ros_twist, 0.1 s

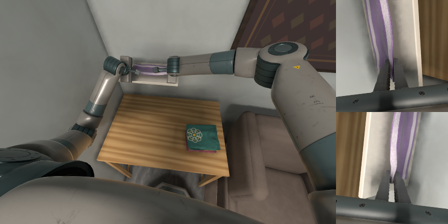R 767 171 354, 67 25 -70, 70 10 71, 11. L 736 382 350, 74 5 -67, -66 -9 -74, 10. Base. Head 14 54. Camera 128 21 867, 56 14 -81, 25 -97 0

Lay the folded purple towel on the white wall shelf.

right_twist: {linear: {x: -0.007, y: 0.001, z: 0.009}, angular: {x: -0.02, y: 0.03, z: 0.02}}
right_gripper: {position: 0.011}
left_twist: {linear: {x: -0.007, y: 0.000, z: 0.006}, angular: {x: 0.03, y: 0.02, z: 0.00}}
left_gripper: {position: 0.023}
cmd_vel: {linear: {x: 0.000, y: 0.000}, angular: {z: 0.00}}
head: {pan: 0.00, tilt: 0.00}
